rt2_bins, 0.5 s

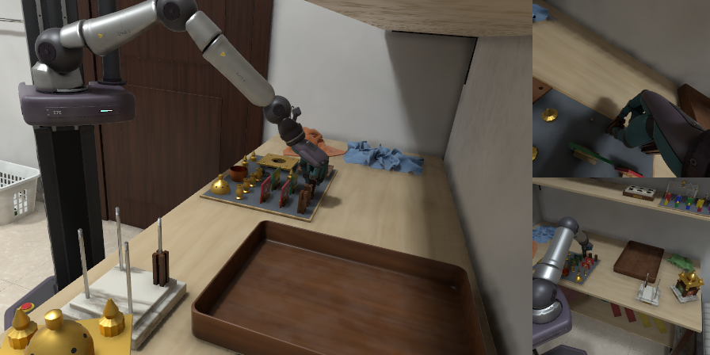R 483 583 66, -11 13 -98, 79 62 0, 5, tips 15 33 124, 16 62 125, 7 44 69, -10 40 61, -21 40 55. Camera 1263 -113 472, -77 52 -37, 53 84 8

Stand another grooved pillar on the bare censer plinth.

0 128 128 148 128 128 128 255 128 128 128 128 128 128 128 128 124 128 129 125 127 128 126
